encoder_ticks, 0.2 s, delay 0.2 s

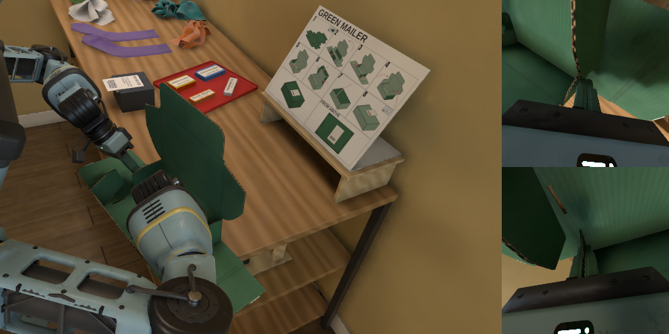R joints 114 46 -105 127 49 -74 86, 477 -172 39, 46 3 -89, -7 100 0, 2. L joints 84 43 -77 138 37 -79 108, 415 86 48, 47 -33 -82, -18 87 -46, 0. Torso joints 389. Base. Camera 226 -678 747, 44 62 -65, 86 -49 12
3347,2575,859,3499,2605,1204,3022,2,3008,2541,1166,3614,2464,1151,3271,0,389,0,0,2048

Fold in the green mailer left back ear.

3339,2568,852,3490,2601,1206,3022,0,3084,2326,1095,3507,2431,922,3304,5,388,0,0,2048
